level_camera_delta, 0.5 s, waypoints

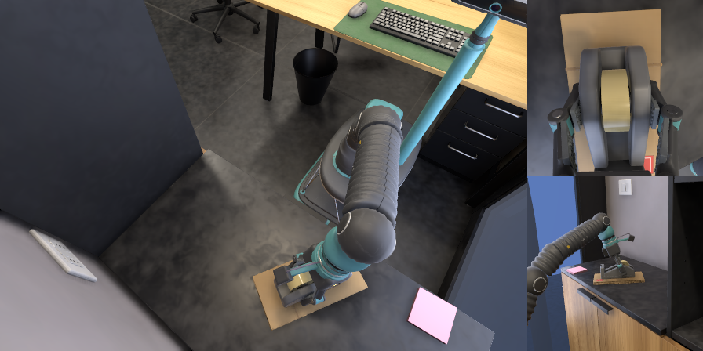R 51 627 108, -34 93 -12, -35 -1 94, 58. Camera 669, -4 86 50, 100 4 0

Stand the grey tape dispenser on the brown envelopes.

R500500501500500500523
